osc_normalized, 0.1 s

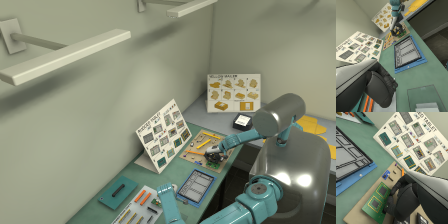R 436 -194 12, 0 0 -100, 100 1 0, 1, tips 18 34 107, 19 56 108, 6 43 68. L 459 219 70, 0 0 -100, -43 90 0, 0, tips 21 -44 80, 18 -47 124, 6 -43 74. Base. Camera 14 922 1145, 46 -70 -55, -84 -54 -2

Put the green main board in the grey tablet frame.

[-0.004, 0.005, 0.044, 0.000, 0.000, 0.000, 1.00, 0.000, 0.000, 0.000, 0.000, 0.000, 0.000, 0.000, 0.000, 0.000, 0.000, 0.000, 0.000, 0.000, 0.000, 0.000, 1.00, 0.000, 0.000, 0.000, 0.000, 0.000, 0.000, 0.000, 0.000, 0.000, 0.000, 0.000, 0.000]
